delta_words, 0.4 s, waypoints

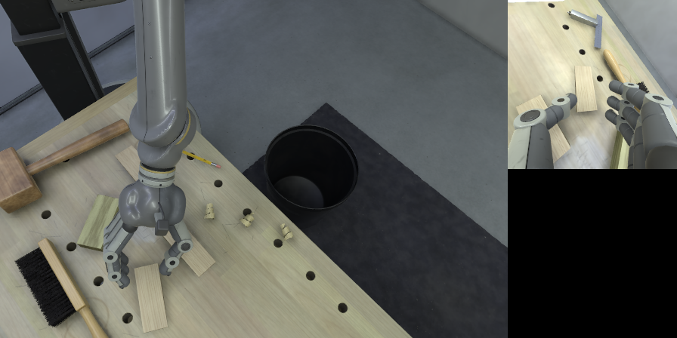R -152 736 172, -16 74 -65, -95 -30 -11, 53, tips 0 -39 176, 30 37 178, 0 37 178, -30 37 178. Camera 1664, 6 89 46, 100 -7 0

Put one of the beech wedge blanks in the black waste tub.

R right 6 down 6 near 11 ccw 16 open 1t500501500i500500500m500500500r500500500
